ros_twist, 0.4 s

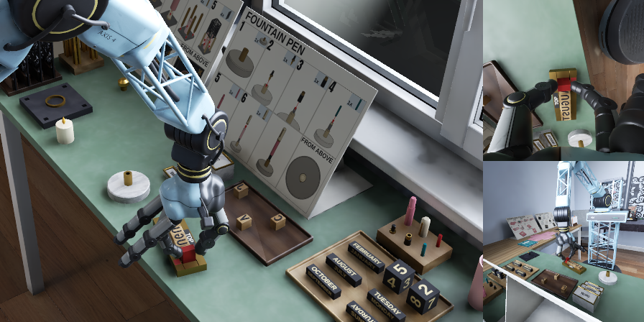R 686 -56 54, -4 1 -100, -93 38 4, 21, tips 0 -22 176, 30 125 156, 0 22 178, -30 125 156. Camera 65 -954 1113, 50 61 -62, 79 -61 4

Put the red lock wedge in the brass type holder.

twist: {linear: {x: 0.001, y: -0.002, z: -0.007}, angular: {x: 0.00, y: 0.00, z: 0.00}}
gripper: {position: 0.008}
thumb: {thumb_x: 0.000, thumb_y: -0.019, thumb_z: 0.008}
index: {index_x: 0.000, index_y: 0.000, index_z: 0.000}
middle: {middle_x: 0.000, middle_y: 0.015, middle_z: 0.009}
ring: {ring_x: 0.000, ring_y: 0.000, ring_z: 0.000}
